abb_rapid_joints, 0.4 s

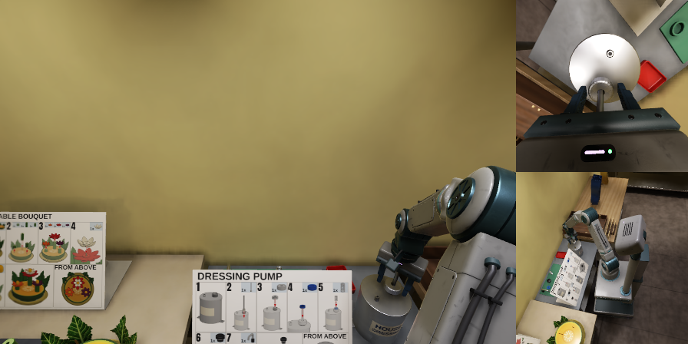R joints 51 33 18 106 -15 44 -156, 453 -301 174, -1 0 -100, 75 66 -1, 58. Torso joints 535. Base. Camera 14 140 814, 87 -9 -48, -11 -99 0
MoveAbsJ [51.3,32.8,18.2,105.8,-14.9,43.9,-156.3], vmax, fine, tool0;
g_MoveTo 57.7;
Set_torso [535.3];
Set_base [0.0,0.0,0.0];

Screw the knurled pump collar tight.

MoveAbsJ [51.4,32.9,18.4,105.7,-14.7,44.1,-156.5], vmax, fine, tool0;
g_MoveTo 35.0;
